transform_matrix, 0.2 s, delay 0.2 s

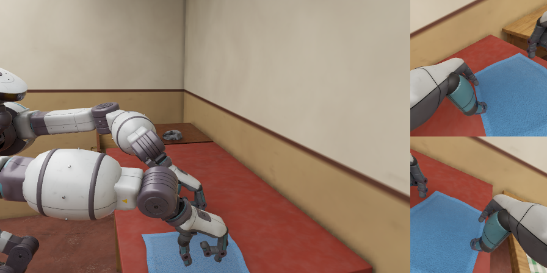R 947 -541 873, -2 17 -99, 99 16 1, 37, tips 21 19 153, 21 97 155, 9 55 93. L 907 -333 870, 2 -18 -98, -99 -17 1, 36, tips 22 -19 153, 21 -97 155, 9 -54 93. Base. Camera 889 -1244 1379, 7 96 -26, 100 -6 4
right matrix: -0.157 0.987 -0.018 0.947 0.973 0.158 0.167 -0.541 0.167 0.008 -0.986 0.873; gripper: 0.037; thumb: 0.021 0.019 0.153; index: 0.021 0.097 0.155; middle: 0.009 0.055 0.093
left matrix: 0.164 -0.986 0.022 0.907 -0.969 -0.165 -0.181 -0.333 0.183 0.008 -0.983 0.870; gripper: 0.036; thumb: 0.022 -0.019 0.153; index: 0.021 -0.097 0.155; middle: 0.009 -0.054 0.093
base: 0.000 0.000 0.000

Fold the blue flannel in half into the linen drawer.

right matrix: -0.153 0.987 -0.041 0.945 0.974 0.158 0.162 -0.545 0.166 -0.015 -0.986 0.830; gripper: 0.036
left matrix: 0.163 -0.986 0.019 0.906 -0.970 -0.164 -0.181 -0.336 0.182 0.011 -0.983 0.828; gripper: 0.037; index: 0.022 -0.097 0.155
